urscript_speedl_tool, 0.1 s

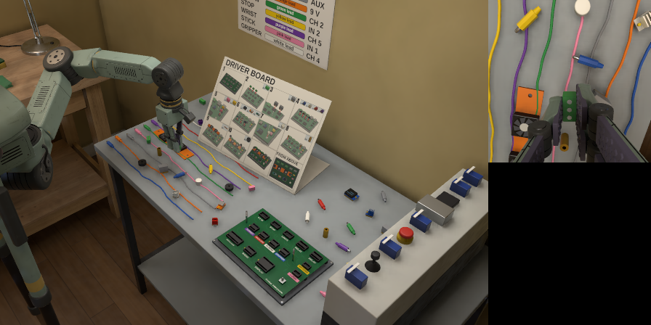R -214 896 1183, 0 100 0, -63 0 -78, 12. Base. Camera 995, 0 63 77, 100 0 0

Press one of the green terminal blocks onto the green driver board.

speedl(in_tool([0.000, 0.000, 0.000, 0.00, 0.00, 0.00]), a=5)
rq_move(255)
set_base([0.096, -0.149, -0.10])
